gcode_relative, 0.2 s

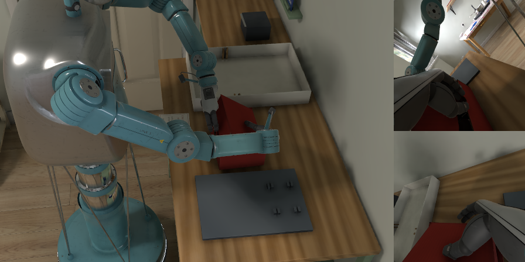R 566 -14 888, -35 86 -37, 75 1 -67, 70, tips 16 4 125, 21 89 125, 4 89 125. L 418 19 886, 14 -21 -97, 1 98 -21, 16, tips 15 -31 124, 21 -62 125, 4 -62 126. Base. Camera 206 -1073 2049, 10 68 -73, 99 -13 1

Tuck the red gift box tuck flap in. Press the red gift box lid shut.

T1 G91 G1 X0.0 Y0.0 Z0.0 A0.0 B0.0 C0.0 S69.6
T2 G91 G1 X1.0 Y0.1 Z0.4 A0.1 B-0.3 C-0.1 S16.0
